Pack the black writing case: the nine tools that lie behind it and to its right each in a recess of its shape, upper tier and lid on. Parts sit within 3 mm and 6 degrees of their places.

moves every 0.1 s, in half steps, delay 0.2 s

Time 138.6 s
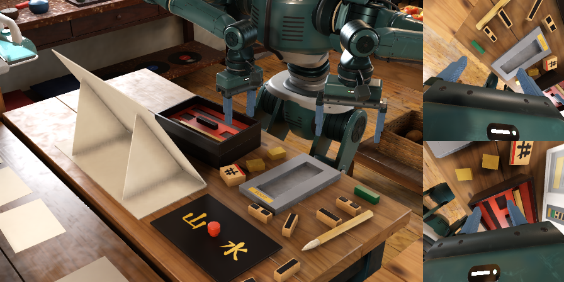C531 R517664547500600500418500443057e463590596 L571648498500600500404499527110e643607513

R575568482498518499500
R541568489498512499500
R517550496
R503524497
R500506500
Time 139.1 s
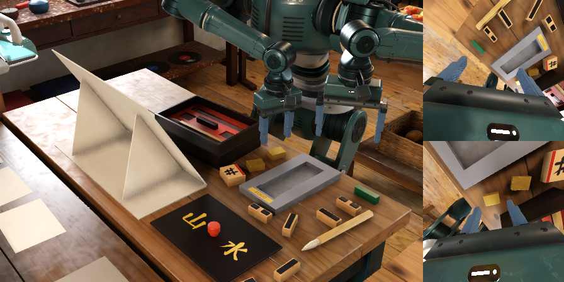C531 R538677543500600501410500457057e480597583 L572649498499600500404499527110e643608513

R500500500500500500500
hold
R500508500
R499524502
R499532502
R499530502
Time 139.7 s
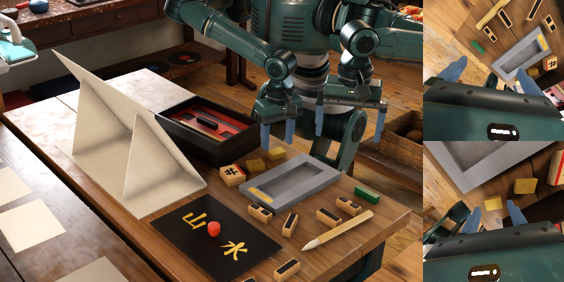C531 R539681542500600501410500457057e481599582 L571648498499600500404499527110e643608513

R500520500
hold
hold
R500500500500500500460
R500500500500500500460
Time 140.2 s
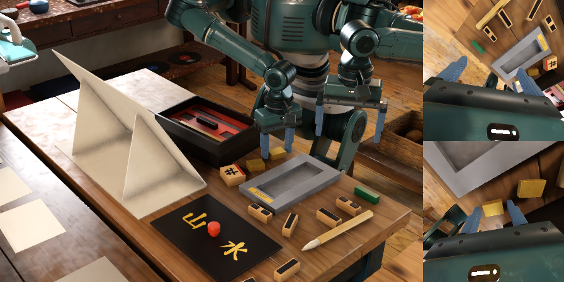C531 R539687543500600501410500457057e482603582 L571649498499600500404499527110e643608513

R500500500500500500460
R500500500500500500460
R500500500500500500490
R500500500500500500490
R500500500500500500490
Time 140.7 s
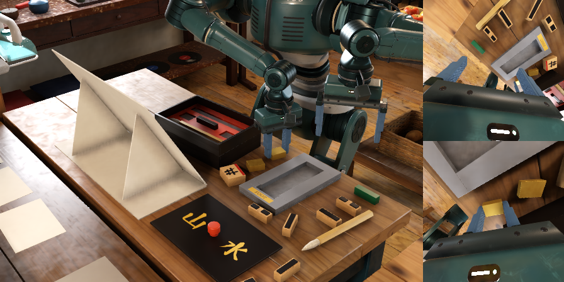C531 R539687543500600501410500457039e482603582 L571649498499600500404499527110e643608513

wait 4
R500480500500502500500
R498456499500510500500
R491422501500534500500
R481402505500562500500
R457402510500584500500
R437422515500590500500
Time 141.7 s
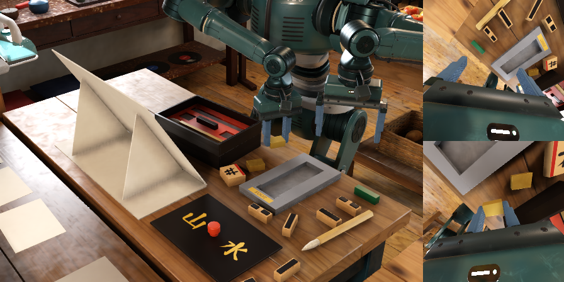C531 R537675543500600501404500473039e480598583 L571649498499600500404499527110e643608513

R434452513500578500500
R436480512502564501500
R431498514502560501500e463480536
R421506517500562500500e458480543
R428518515500552500500e461494536
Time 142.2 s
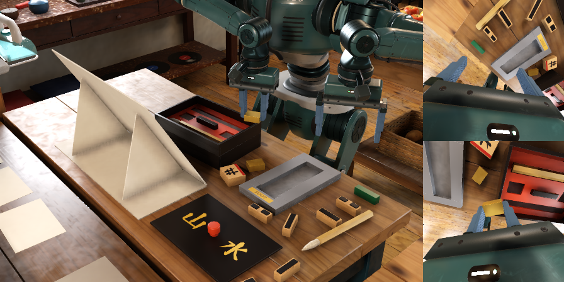C531 R522662546500600501409500541039e470585593 L571649498499600500404499527110e643608513

R444526513500538500500
R469522506502520501500
hold
hold
hold
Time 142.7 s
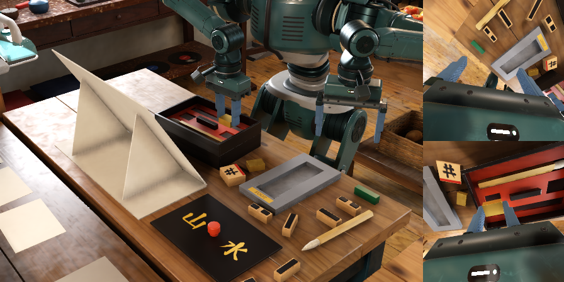C531 R508666548501600501429500570039e461584601 L571649498499600500404499527110e643607513

R500514500
R501532498497500501500
R501540498
R500534500
R500524500
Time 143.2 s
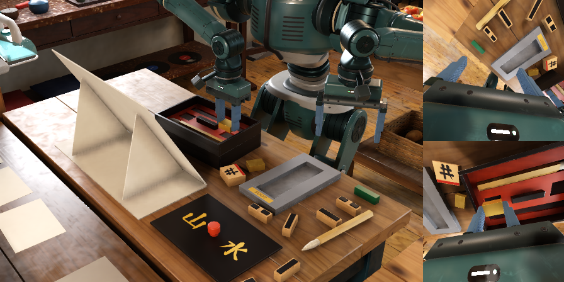C531 R508672548500600500429500570039e461587599 L571649498499600500404499527110e643607513

R500516500
R500508500
hold
hold
R500500500500500500510
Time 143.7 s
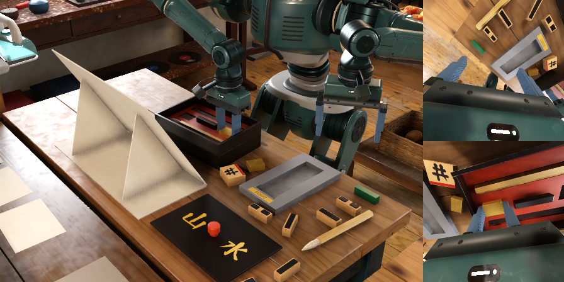C531 R508675548500600500429500570039e461589598 L571648498499600500404499527110e643607513

R500500500500500500509
hold
hold
R500490500 L491504507500498500460
R500470500 L470512520500494500460
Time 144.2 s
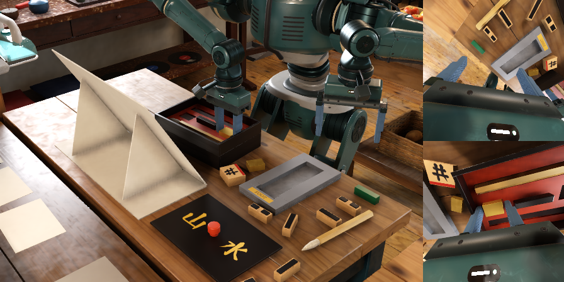C531 R508675548500600500429500570048e461589598 L571649498499600500404499527110e643607513

R497438503 L445524538500488500460
R492404509 L421534553500480500462
R478390527 L408538563500472500500
R457394551 L401540569502466501500
R436418575 L400544568501464503500e385488460
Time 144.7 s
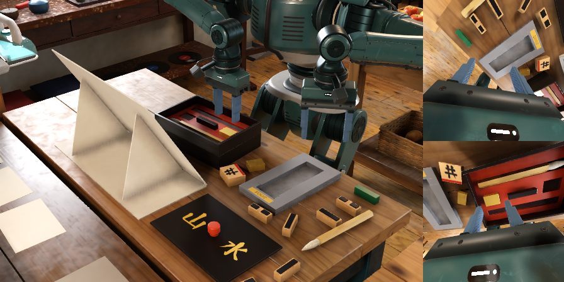C531 R507660550500600500429500570048e460583602 L558654506500600500401500516073e635606507

R420446592e446476618 L400548568501464503500
R413474604e446492629 L406556562499464502500
R409490607e449508635 L414566559502468501500
R409500607e457524638 L433570546502476501500
R407502606e468536643 L459566526499484502500
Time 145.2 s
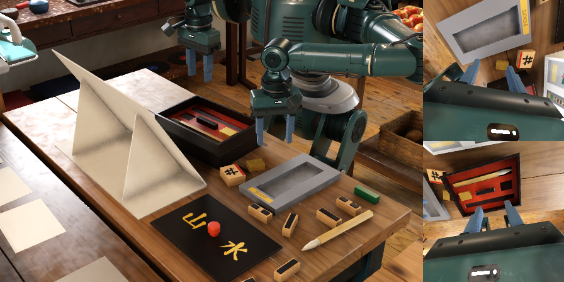C531 R486644574500600499429501570048e445575636 L531669525501600501402501482058e599605496

R409502607e482544645 L482548512499490502500
R409502607e496552644 L494522504
R408502609e510558641
R407504608
R407508606
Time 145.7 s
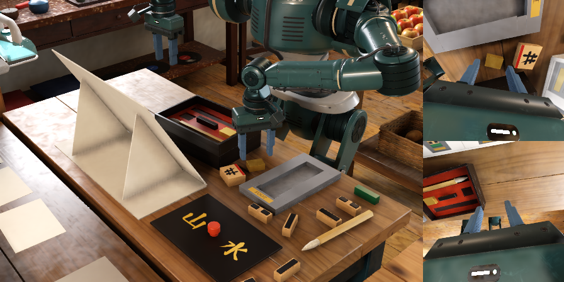C531 R464644598501600499429501570048e441584666 L525679528500600501404500474058e591609496

R408510604
R420516592
R440524570
R464524544
R483516519
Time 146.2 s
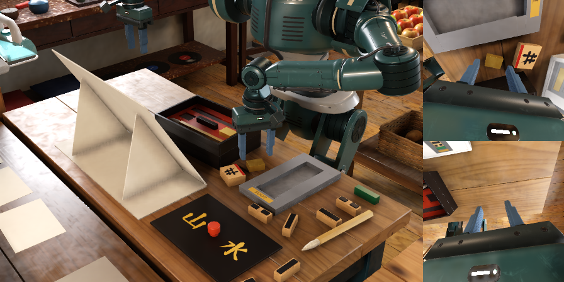C531 R442646623501600499428501570048e448602696 L525679528500600501404500474058e591609496

hold
hold
R500500500
R500500500501500498500 L500510500
L498526499
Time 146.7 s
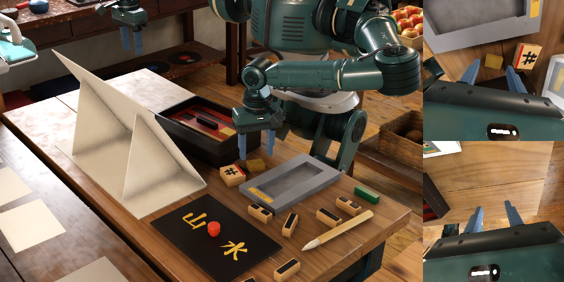C531 R439649627500600500428500570048e451606700 L525679528500600501404500474058e591609496

L498534499
L498532499
L501522503
hold
L500502500
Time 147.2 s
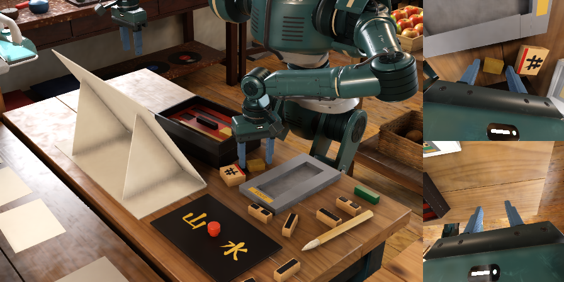C531 R439649627501600500428501570048e451606700 L525686528500600501404501474058e590613496

hold
L500500500500500500460
L500500500500500500460
L500500500500500500460
L500500500500500500460
L500500500500500500460
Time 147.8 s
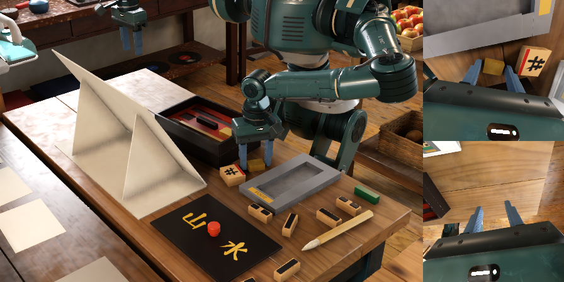C531 R439649627501600500428501570048e451606700 L525686528500600501404500474047e590613496

hold
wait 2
L500480500500502500500
L499456502500506500500
L489424511500516500500
L477402523500528500500
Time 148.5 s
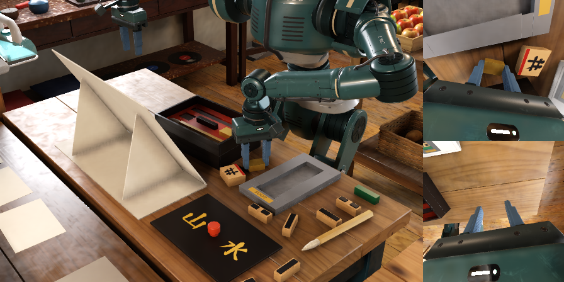C531 R439649627501600500428501570048e451606700 L525685528500600501403500474039e590612496

L456404549500542500500
L435422570500552500500
L418448587500560500500
L409470596500562500500e375478545
L408488600500562500500
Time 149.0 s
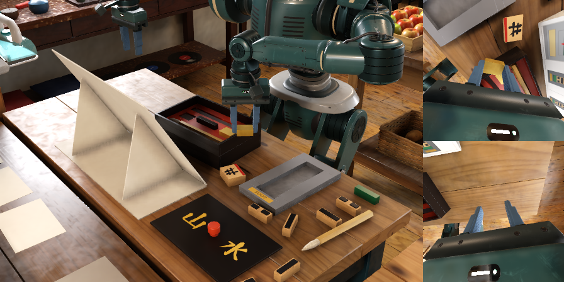C531 R439649627501600500428501570048e451606700 L516664537500600501400500504039e579603498

L408498600499560502500
L410506599501556503500
L415512594502548501500
L430518573502534501500
L451522549499520502500
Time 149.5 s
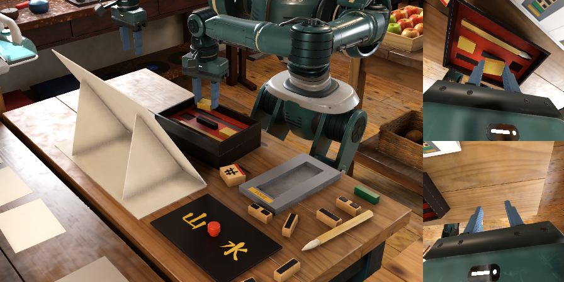C531 R439649627501600500428501570048e451606700 L490660565501600501419500559039e542602517

L475518524
hold
hold
hold
hold
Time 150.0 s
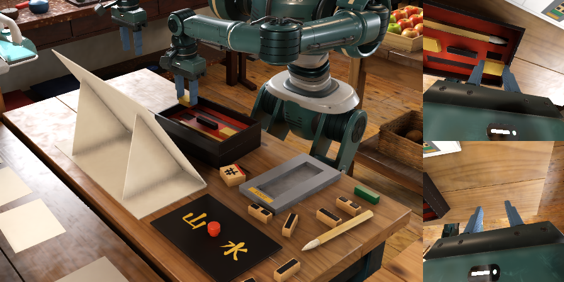C531 R439649627501600500428501570048e451606700 L481664574500600500428500569039e535604524

L498520499
L498538499
L498544499
L500536500
L500526500500502500500
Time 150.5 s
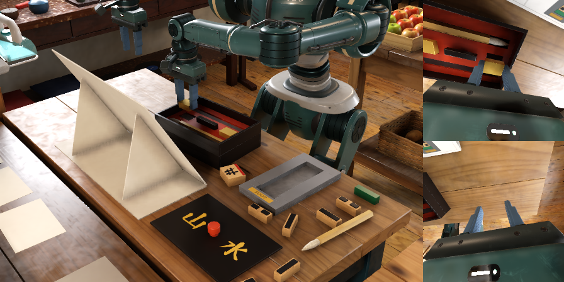C531 R439649627501600500428501570048e451606700 L481668574500600500427500569039e535606524

L500518500
hold
L500502500
hold
hold
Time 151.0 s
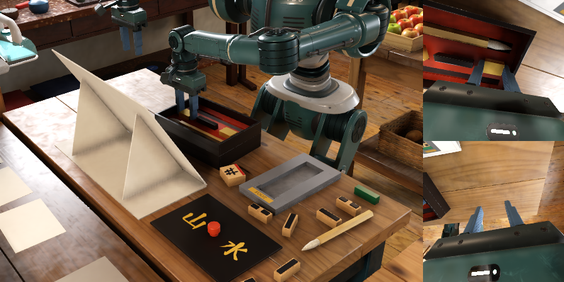C531 R439649627501600500428501570048e451606700 L481675573500600500428500569039e535609524

L500500500500500500510
L500500500500500500509
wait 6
L500490500
L500472500
L504458495500496500480
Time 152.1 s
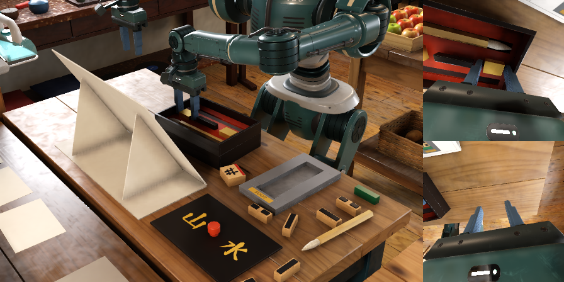C531 R439649627501600500428501570048e451606700 L481675573500600500428500569048e535609524

L510454487500492500500
L524460464500482500500
L544472436501468498500
L562484411500452500500
L571492398500438500500
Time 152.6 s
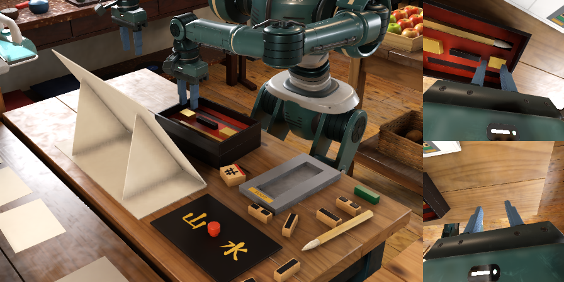C531 R439649627501600500428501570048e451606700 L483665570500600500424500564028e538604520

L576496393500430500500e602488433
L576500391501424498500e610490440
L575500390501418498500e615494449
L576502391501414498500
L576500393498412499500
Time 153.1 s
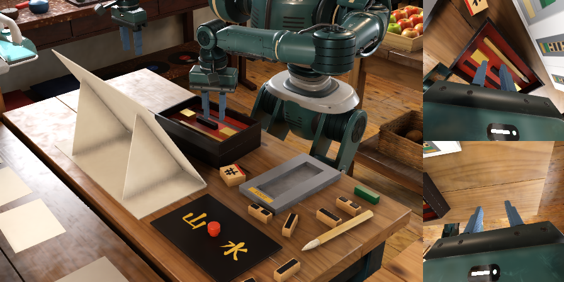C531 R439649627501600500428501570048e451606700 L502663545500600501401500514028e563601503

L576500393498408499500
L576500391499406497500
L576500391501406498500
L574500392500408500500e600500505
L574500392498410499500
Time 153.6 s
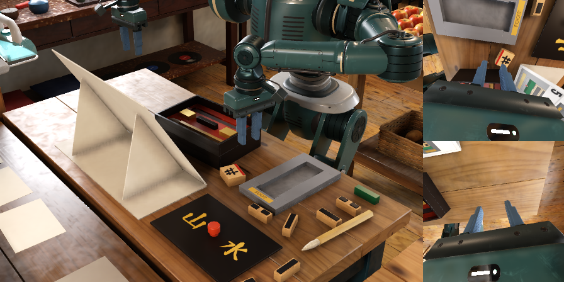C531 R439649627501600500428501570048e451606700 L524663514500600501428501431028e599603496

L576500393498412499500
L576500391498414499500
L576506393501418498500
L575512395501424498500
L571530400498432499500
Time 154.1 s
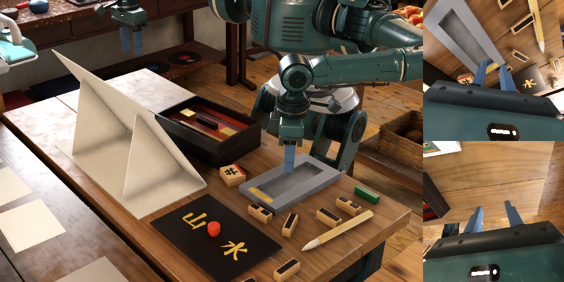C531 R439649627501600500428501570048e451606700 L543663489499600501493501400028e616604499

L564552410498438499500e521512507
L548564431498452499500e509508504
L528566460498468499500e502510501
L509550484498482499500
L502524496
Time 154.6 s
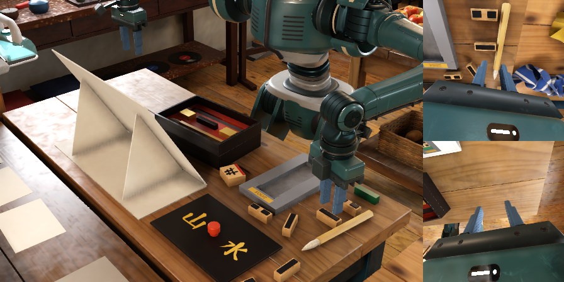C531 R439649627501600500428501570048e451606700 L562674464500600501554501416028e624608501

hold
hold
hold
L497518503
L496534505
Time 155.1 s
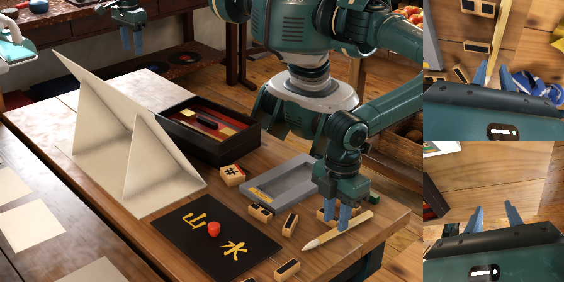C531 R439649627501600500428501570048e451606700 L562679463500600501558500418028e624609501

L498538506
L499530502
L500516500499500502500
L500506500
hold
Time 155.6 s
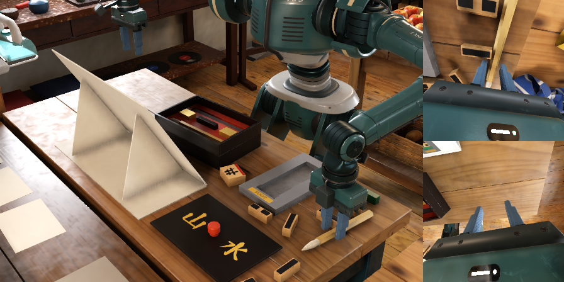C531 R439649627501600500428501570048e451606700 L562687464500600501558500418028e623611501

L500500500500500500472
hold
hold
hold
hold
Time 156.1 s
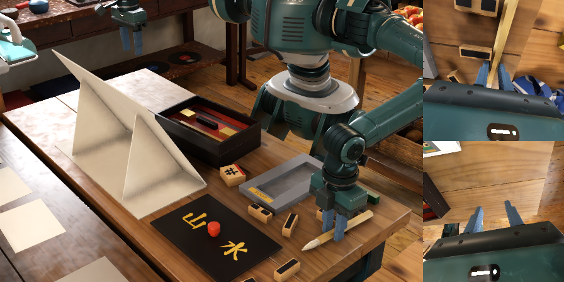C531 R439649627501600500428501570048e451606700 L562687464500600500558500418018e623611501

hold
L498478499
L497452501500502500500
L494420508500508500500
L488404523500514500500
L470408555500522500500
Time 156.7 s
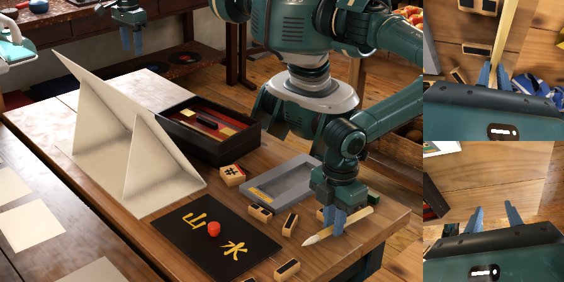C531 R439649627501600500428501570048e451606700 L561682464500600500557500418017e623610501

L452430588503530499500
L440458611501538498500
L434478620500542500500e468484489
L433492624502546501500e456484486
L433498624502548501500e435484484
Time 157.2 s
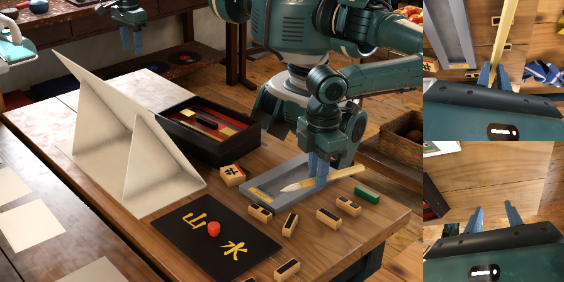C531 R439649627501600500428501570048e451606700 L550662484500600500534500406017e621605501

L433502624503548499500e425486483
L431500623502550501500
L432502625502550501500
L433500624500550500500
L433500624500550500500
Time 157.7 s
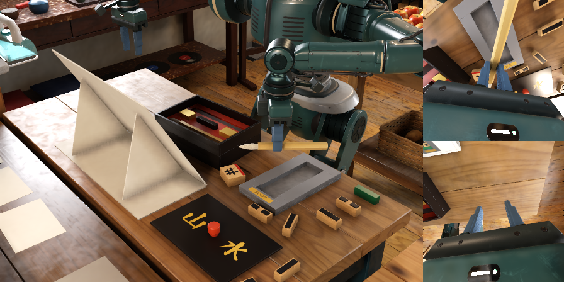C531 R439649627501600500428501570048e451606700 L532661515500600501490501400017e601601496

L433500624502548501500e373486518
L433500624502546501500
L432502621502542501500
L432506621502538501500
L436510616501532503500
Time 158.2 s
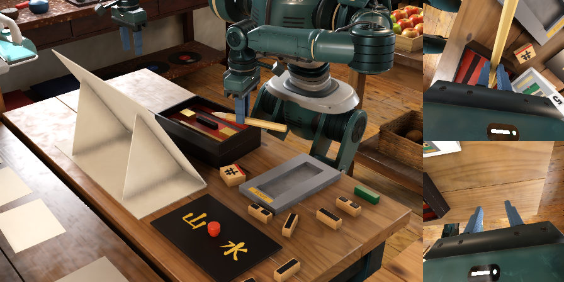C531 R439649627501600500428501570048e451606700 L515661544501600500452501412017e574599499

L448518591499524502500
L465524563500514500500
L480518531502506501500
hold
hold
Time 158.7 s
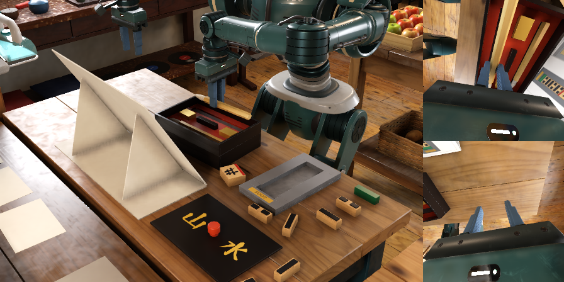C531 R439649627501600500428501570048e451606700 L500665570501600500431501427017e547601513

hold
L501518498498500499500
L499536497496500498500
L498540499
L500534500
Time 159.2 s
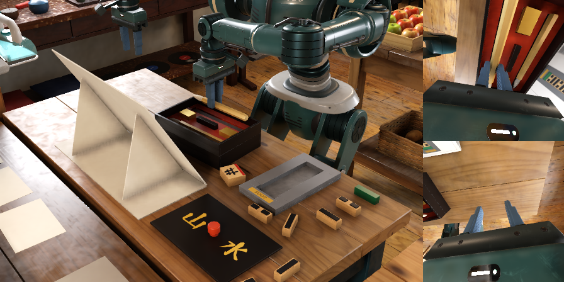C531 R439649627501600500428501570048e451606700 L500667571500600501431501428017e546602514

L500526500
L500518500
hold
L500502500
hold
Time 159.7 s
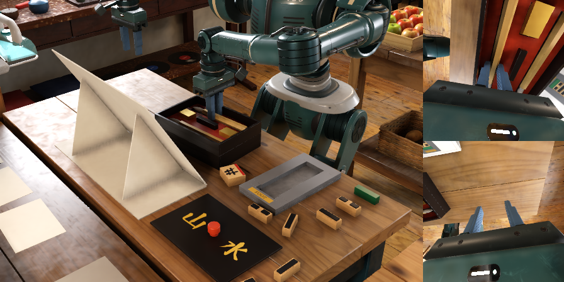C531 R439649627501600500428501570048e451606700 L499675571501600499431500428017e544606514

hold
L500502500500500500512
hold
hold
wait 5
L501490503
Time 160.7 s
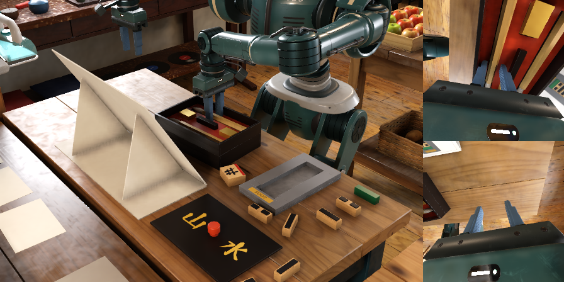C531 R439649627501600500428501570048e451606700 L499675571501600499431500428028e545606514

L501472503
L502454494500500500538
L503450482500498500500
L506458455500492500500
L513472419500484500500
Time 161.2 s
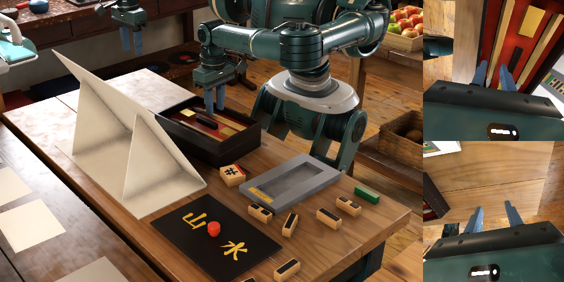C531 R439649627501600500428501570048e451606700 L500667569501600500431500427039e546602513

L515482393502480501500e577486452
L515492391502478501500
L514496404500478500500
L512500420498480499500
L510500415498478499500
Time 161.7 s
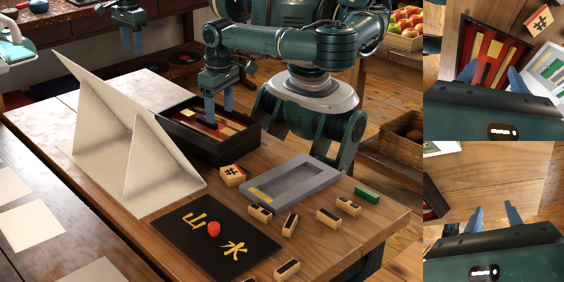C531 R439649627501600500428501570048e451606700 L503663548500600501443501418067e561600504

L508500393500470500500
L506500372500464500500
L503502364500462500500
L498500367500462500500
L491500368500462500500
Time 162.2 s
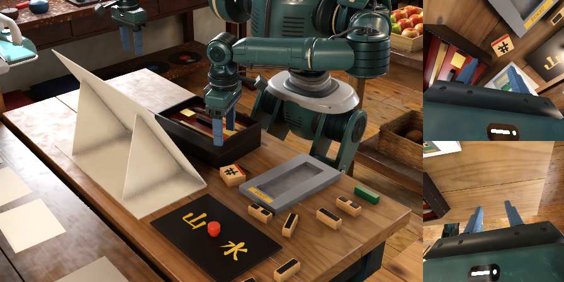C531 R439649627501600500428501570048e451606700 L506663520500600501466501406067e576601499

L489500382500466500500
L488500406497474501500
L486500420497480501500
L482504414498480499500
L482514403500478500500
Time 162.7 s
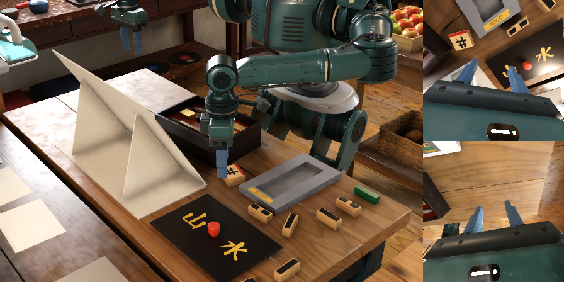C531 R439649627501600500428501570048e451606700 L505663490500600501495501400067e579603497

L480528398499478502500
L481540405497478501500
L486550435498484499500
L491552464498490499500
L495532485
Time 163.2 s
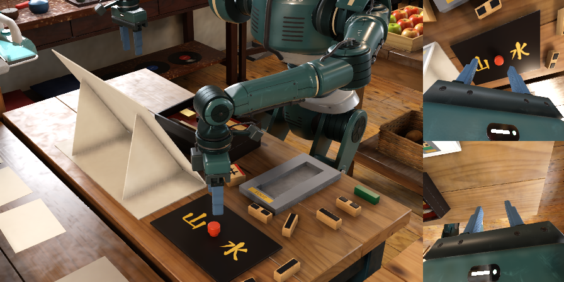C531 R439649627501600500428501570048e451606700 L501669465500600501515501401067e568608500

hold
L497500501
hold
L499508502
L499528502
